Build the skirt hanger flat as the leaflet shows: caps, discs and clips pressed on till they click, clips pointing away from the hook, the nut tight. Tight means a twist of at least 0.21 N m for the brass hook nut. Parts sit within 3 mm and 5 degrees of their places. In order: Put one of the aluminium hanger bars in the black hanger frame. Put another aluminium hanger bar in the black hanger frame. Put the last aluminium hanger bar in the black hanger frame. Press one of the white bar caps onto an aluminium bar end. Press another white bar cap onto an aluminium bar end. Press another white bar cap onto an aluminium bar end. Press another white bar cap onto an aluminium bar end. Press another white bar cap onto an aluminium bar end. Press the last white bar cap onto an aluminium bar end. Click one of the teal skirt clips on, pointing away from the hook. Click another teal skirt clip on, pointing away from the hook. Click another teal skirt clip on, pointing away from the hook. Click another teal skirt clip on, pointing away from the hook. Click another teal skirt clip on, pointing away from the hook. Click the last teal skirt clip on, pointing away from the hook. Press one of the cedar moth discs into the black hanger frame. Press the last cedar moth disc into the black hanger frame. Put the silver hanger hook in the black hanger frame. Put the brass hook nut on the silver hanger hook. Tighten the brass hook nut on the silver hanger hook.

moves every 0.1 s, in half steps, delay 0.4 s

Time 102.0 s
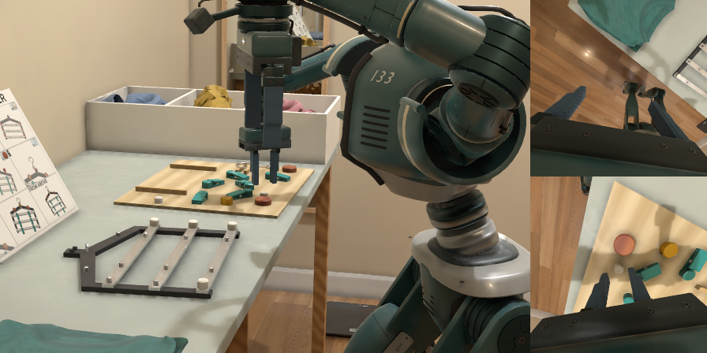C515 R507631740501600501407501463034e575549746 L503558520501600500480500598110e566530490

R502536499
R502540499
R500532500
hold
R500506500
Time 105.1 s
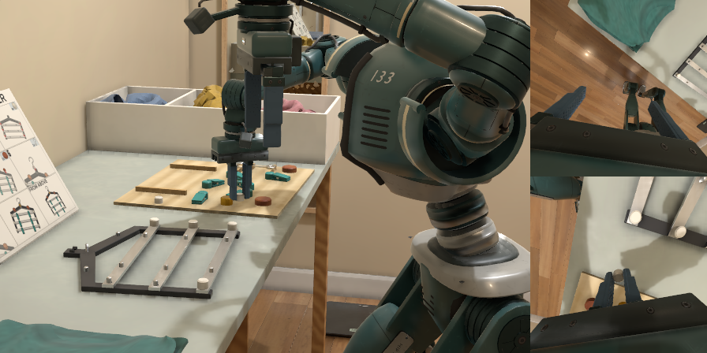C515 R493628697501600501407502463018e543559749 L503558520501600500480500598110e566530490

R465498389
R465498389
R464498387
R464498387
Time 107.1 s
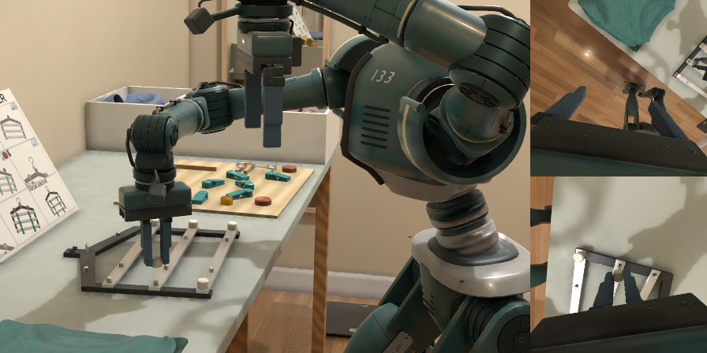C515 R459631597502600500407502463018e478576668 L503558519501600500480500598110e566530490

hold
R502512499
R501524497500502500500
R501528497
R500524500
R500520500
R500518500
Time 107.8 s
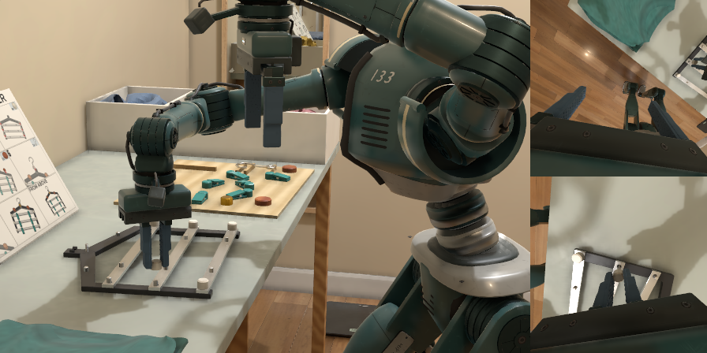C515 R459632597502600500407502463018e478576668 L503558520501600500480500598110e566530490

R500526500
R500532500
R499532503
hold
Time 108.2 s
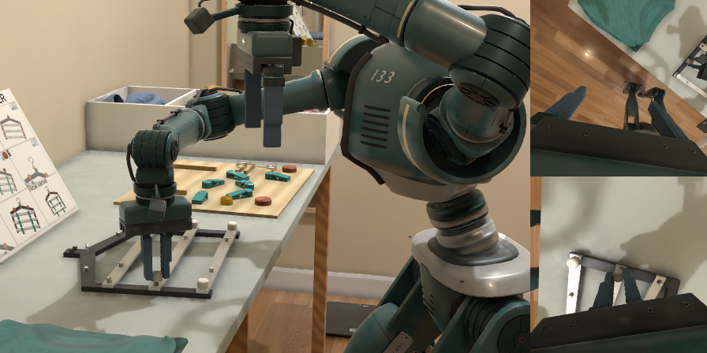C515 R459636597502600500407502464018e479579668 L503558520501600500480500598110e566530490

R502510499
R502504499
R502494499
R502488499
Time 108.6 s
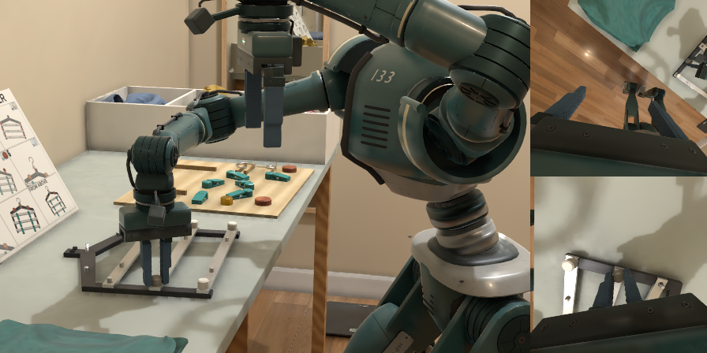C515 R459639597501600500407501464018e479580668 L503558520501600500480500598110e566530490

R500490500
R500494500
hold
hold
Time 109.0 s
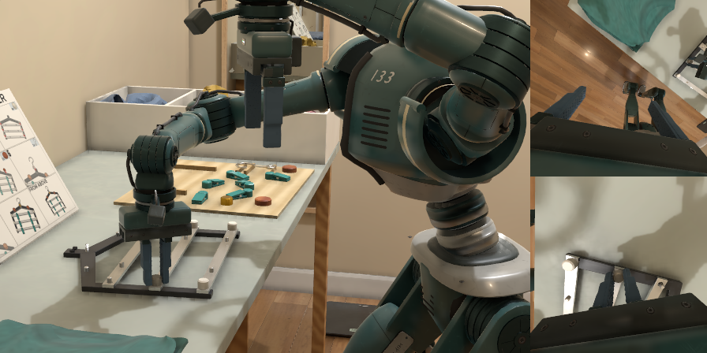C515 R459638597502600500407502464018e479580668 L503558520501600500480500598110e566530490

hold
R500490500
R500480500
R500474500
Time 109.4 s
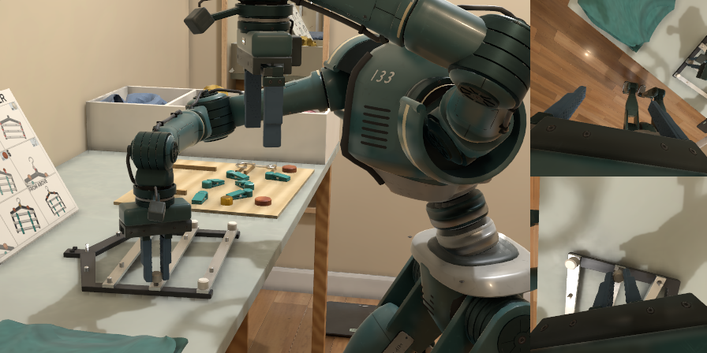C515 R459637597502600500407502464018e479579668 L503558520501600500480500598110e566530490

R500476500500502500500
hold
R502494499
R502500499
hold
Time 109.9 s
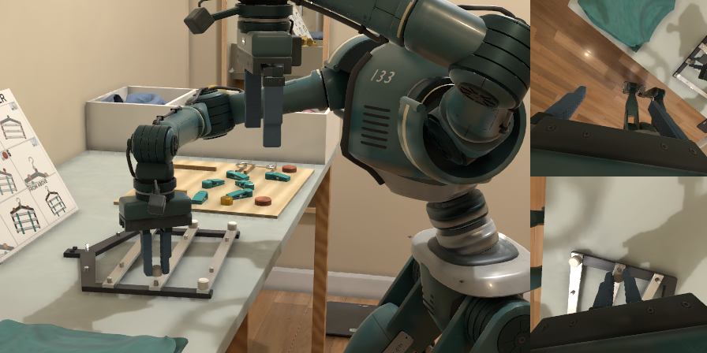C515 R459634597502600500407502464018e479578668 L503558520501600500480500598110e566530490

hold
R500514500
R502526499e501504502
R502530499
R500522500
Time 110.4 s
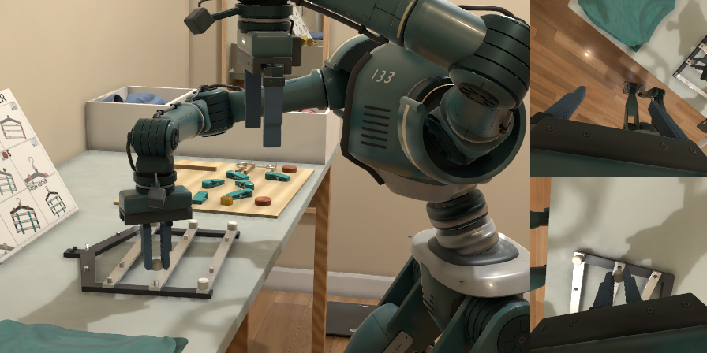C515 R459632597502600500406502465018e478577668 L503558520501600500480500598110e566530490

R500520500500502500500
R500516500
R500516500
hold
